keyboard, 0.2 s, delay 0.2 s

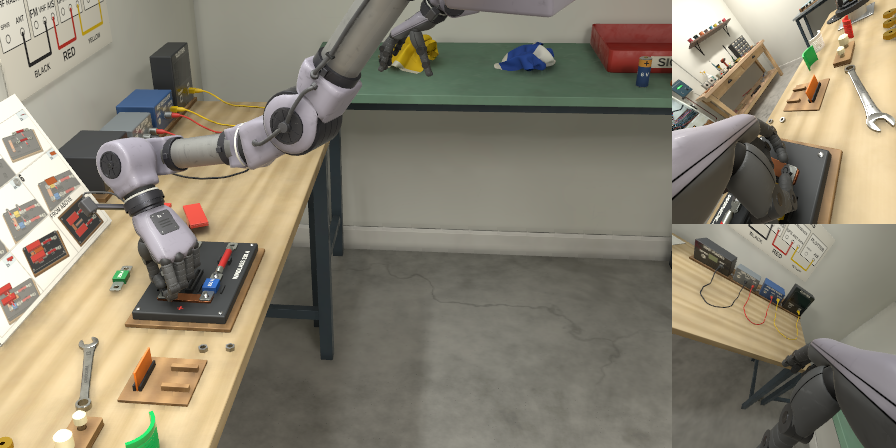R 149 521 1805, 0 100 0, -86 0 50, 96, tips 15 -12 123, 26 105 124, 5 106 125, -16 106 122, -40 102 103. L -291 672 1077, 0 100 0, -67 0 74, 5, tips 16 -32 108, 22 -61 110, 5 -43 75, -11 -40 66, -27 -38 59. Base. Camera 704, -1 46 89, 100 3 0

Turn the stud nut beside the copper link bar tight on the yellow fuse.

L> f1 s1 e2 x5 thumb -1 3 -1 index -1 1 0
